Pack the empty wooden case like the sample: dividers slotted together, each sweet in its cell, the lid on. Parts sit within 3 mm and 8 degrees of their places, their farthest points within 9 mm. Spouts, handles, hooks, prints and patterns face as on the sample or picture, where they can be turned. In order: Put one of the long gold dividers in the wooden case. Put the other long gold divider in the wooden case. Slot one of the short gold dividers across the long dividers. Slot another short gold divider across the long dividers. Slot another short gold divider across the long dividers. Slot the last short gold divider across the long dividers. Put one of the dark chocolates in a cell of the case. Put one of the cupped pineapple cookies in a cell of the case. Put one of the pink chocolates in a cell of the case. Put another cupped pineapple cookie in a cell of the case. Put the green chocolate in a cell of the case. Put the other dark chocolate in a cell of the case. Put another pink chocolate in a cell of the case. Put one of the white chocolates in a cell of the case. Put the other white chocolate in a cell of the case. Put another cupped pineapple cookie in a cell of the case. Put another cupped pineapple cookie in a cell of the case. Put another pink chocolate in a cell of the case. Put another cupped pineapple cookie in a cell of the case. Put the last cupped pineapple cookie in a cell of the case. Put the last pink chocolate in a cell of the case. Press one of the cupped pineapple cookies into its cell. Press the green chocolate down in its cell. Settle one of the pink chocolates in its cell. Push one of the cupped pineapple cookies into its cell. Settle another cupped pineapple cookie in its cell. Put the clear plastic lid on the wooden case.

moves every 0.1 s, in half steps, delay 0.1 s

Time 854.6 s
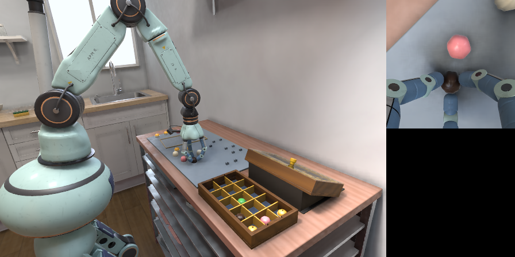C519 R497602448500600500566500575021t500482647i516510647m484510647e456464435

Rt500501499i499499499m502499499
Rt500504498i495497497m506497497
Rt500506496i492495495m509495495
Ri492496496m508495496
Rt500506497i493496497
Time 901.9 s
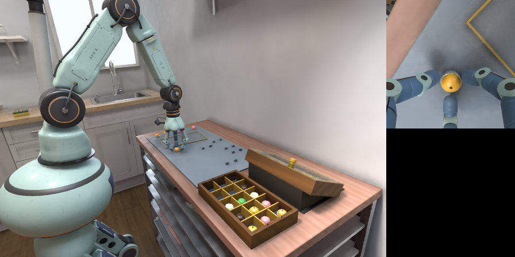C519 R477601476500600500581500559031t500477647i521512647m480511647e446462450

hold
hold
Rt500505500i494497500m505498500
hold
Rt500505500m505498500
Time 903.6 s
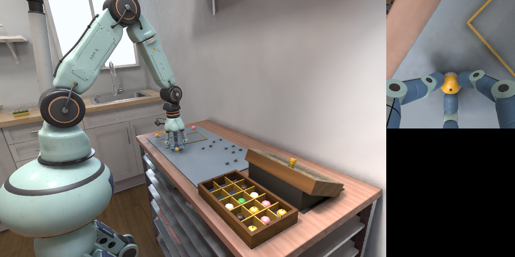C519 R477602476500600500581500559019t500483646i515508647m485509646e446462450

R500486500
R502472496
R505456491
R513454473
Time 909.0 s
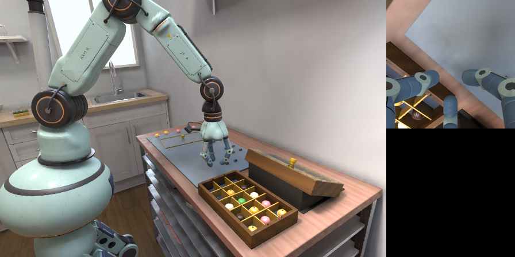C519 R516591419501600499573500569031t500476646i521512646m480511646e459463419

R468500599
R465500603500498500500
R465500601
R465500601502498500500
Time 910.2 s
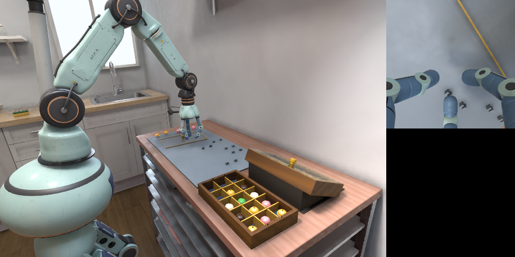C519 R493590489501600499570500572031t500476646i521512646m480511646e447464451

R467500601502498500500
R465500601
R465500603502498500500
R467502601
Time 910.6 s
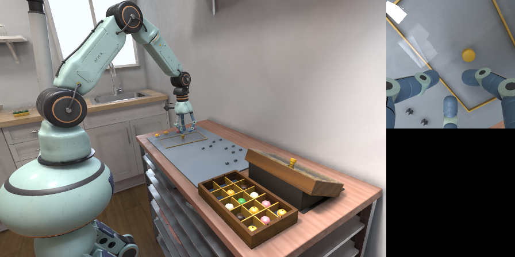C519 R486591508500600500569500572031t500476646i521512646m480511646e445467459

R467502601500498500500
R468502599500498500500
R468504595502498500500
R474512583502498500500
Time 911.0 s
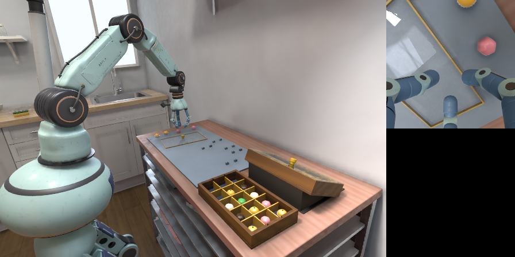C519 R479591530500600499568500573031t500476646i521512646m480511646e442474471

R480520564
R487522539
R494518517
R500510504
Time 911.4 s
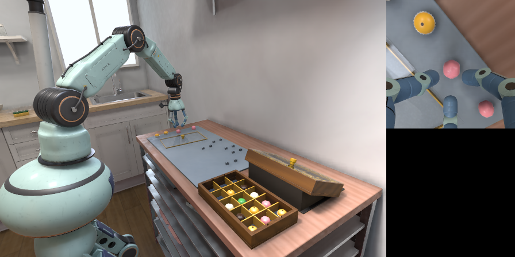C519 R474595542500600499567500574031t500476646i521512646m480511646e441482479

hold
R500500500
hold
R500502500
R498508500
R498514500
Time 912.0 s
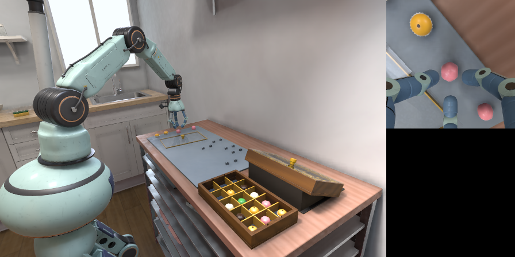C519 R474596542500600500567500574031t500476646i521512646m480511646e441483480

R498520500
R498524500
R498520500
R500514500
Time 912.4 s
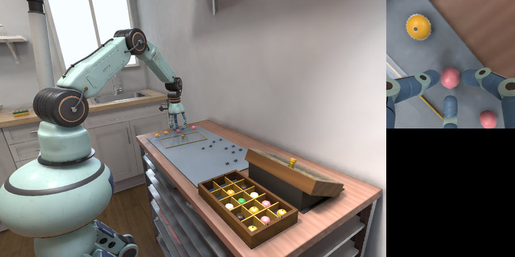C519 R474601542500600500567500574031t500476646i521512646m480511646e441486481

hold
hold
hold
Rt500504500i496498500m504498500
hold
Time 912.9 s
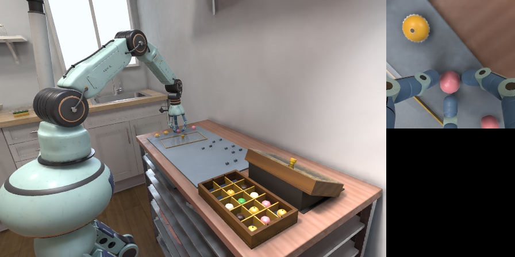C519 R474602542500600500567500574030t500477646i520512646m480511646e441486482

Ri496498500m504498500
Rt500504500i496498500m504498500
Rt500504500i496498500m504498500
Ri496497500m504498500
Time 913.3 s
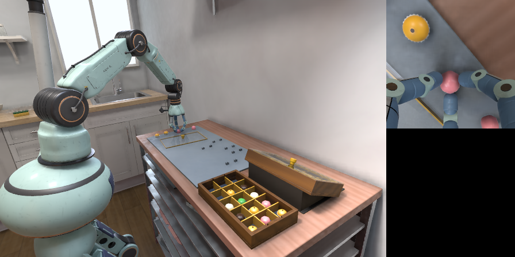C519 R474602542500600500567500574020t500482646i516509647m485509647e441486482

Rt500499500i496497500m500499500
Rt500502499i496498498m504498498
Rt500506497i492496495m508495495
Rt500505498i496498497m506497497
hold
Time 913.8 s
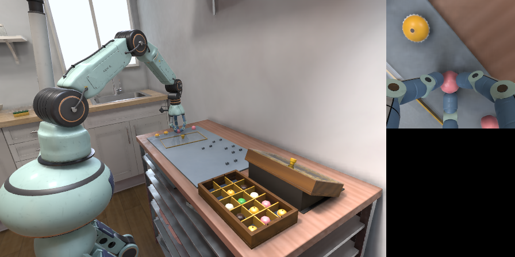C519 R474602542500600500567500574018t500482646i514508646m486508646e441486482

hold
hold
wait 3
R500494500i495497498
R500486500m505496498
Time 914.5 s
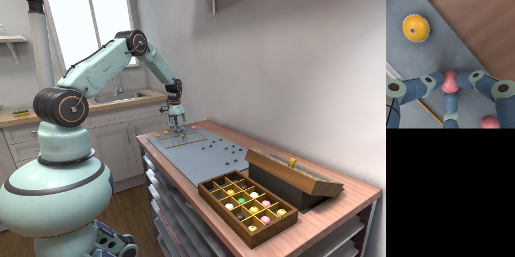C519 R474602542500600500567500574018t500482646i514508646m486508646e441486482

R501472494
R504456486500498500500
R508452467500496500500
R516460439500492500500
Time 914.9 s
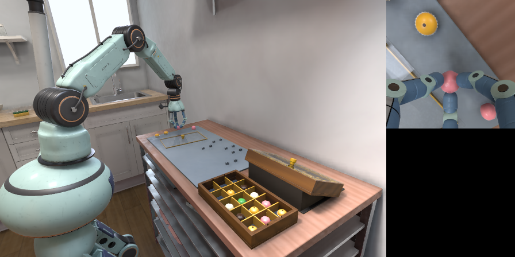C519 R474594540500600500567500575018t500482646i514508646m486508647e441482479

R522476416500490500500
R526488402500488502500
R527496397498486502500
R527500393498486500500
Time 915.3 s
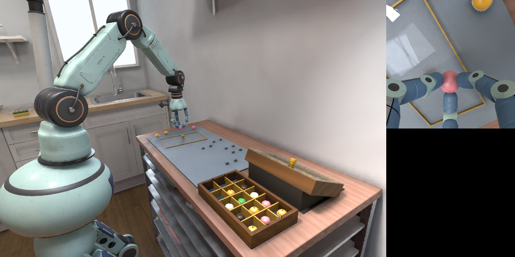C519 R480590518500600500559500581018t500482646i514508646m486508647e442469465

R527500393500486500500t500505498i494497497m506496497
R527498395500486500500m507496496
R527500397498486500500
R527500395498486500500
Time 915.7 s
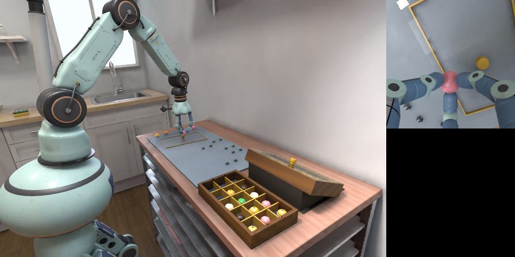C519 R486590498500600501551499586017t500482646i514508646m486508646e444464456

R527500395498486502500
R529500395498486502500
R527500397498488500500
R527500397500488500500
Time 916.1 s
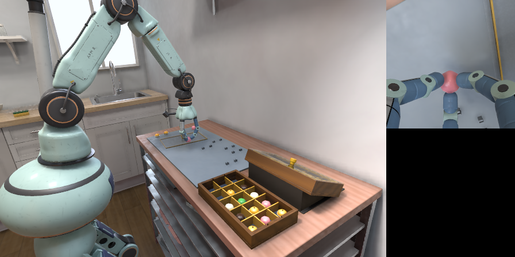C519 R492590474500600500542500591017t500482646i514508646m486508646e446460445

R527500395500486500500
R527500393498486500500
R529500395498486500500
R529500395498486500500
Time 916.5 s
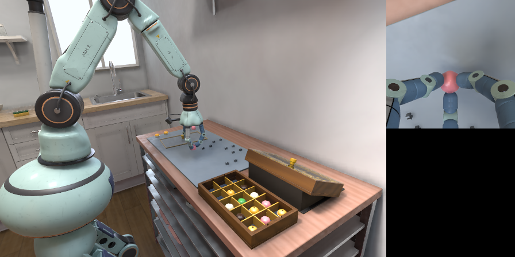C519 R498590451500600501532500595017t500482646i514508646m486508646e448458435

R527500395498486500500
R527500395500486500500
R529500397500486500500
R529500395498486500500
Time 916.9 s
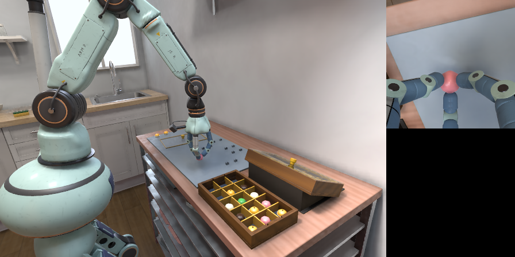C519 R505590427500600501522499598017t500482646i514508646m486508646e452458425

R529500395498486500500
R527500397498486500500
R527500395498486498500
R529502395500488500500
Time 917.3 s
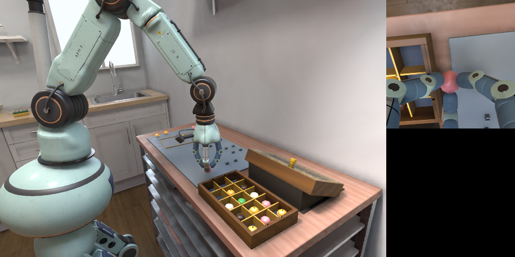C519 R512590401500600500510500599017t500482646i514508646m486508646e457461412

R526504402500490500500t500506498i494496497m506495497
R522510418498492500500
R515512443
R508514469498498500500
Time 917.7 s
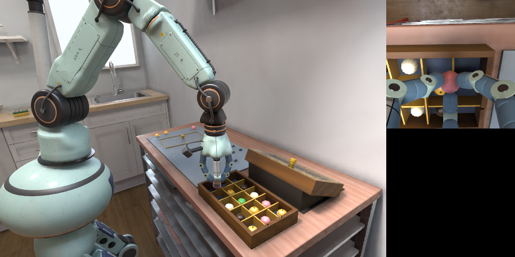C519 R516591384500600500504500600017t500483646i514508646m486508646e460465405

R504512486
R503506494
hold
hold
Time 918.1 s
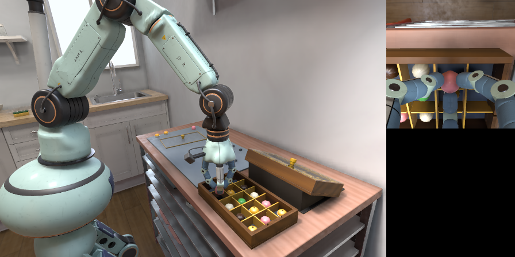C519 R517593381500600500504500600017t500483646i514508646m486508646e462467402

hold
R498512504
R498520504
R500522502
R500516502
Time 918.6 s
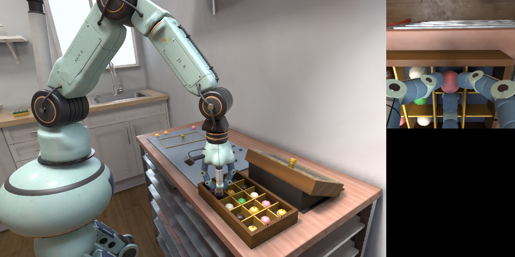C519 R517596381500600500504500600017t500483646i514508646m486508646e464468402

R500510502
hold
hold
hold
